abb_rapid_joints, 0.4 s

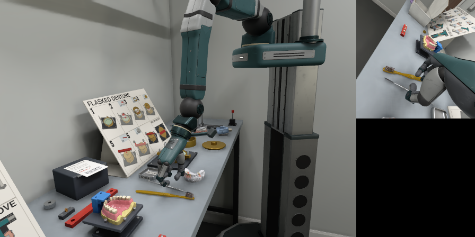R joints -43 76 97 -29 -2, 442 375 28, 2 -2 -100, 71 70 0, 12, tips 18 28 106, 17 66 108, 6 44 74. Torso joints 891. Base. Camera 437 1002 364, -3 -98 -22, -100 4 -4
MoveAbsJ [-42.9,75.6,96.8,-29.4,-2.2], vmax, fine, tool0;
g_MoveTo 11.8;
Set_thumb [17.6,28.1,106.4];
Set_index [17.3,66.2,107.9];
Set_middle [6.0,43.6,74.2];
Set_torso [891.3];
Set_base [0.0,0.0,0.0];

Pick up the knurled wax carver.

MoveAbsJ [-43.6,74.2,100.9,-32.0,-2.1], vmax, fine, tool0;
Set_thumb [17.7,28.0,106.5];
Set_index [17.1,66.2,107.8];
Set_middle [5.7,43.7,74.0];
Set_base [-0.2,0.0,0.0];
